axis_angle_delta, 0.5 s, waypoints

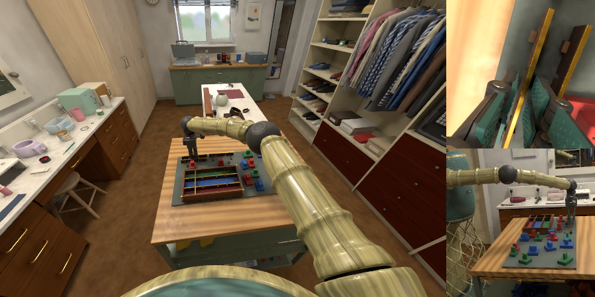R 870 266 45, 0 0 -100, -97 -22 0, 17. Base. Camera 135 8 719, 77 7 -64, 9 -100 0

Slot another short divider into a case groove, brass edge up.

position: 0.0 0.0 0.0; rotation: -0.98 -0.19 0.04 0.5; gripper: 0.0
base: 0.1 0.0 0.0
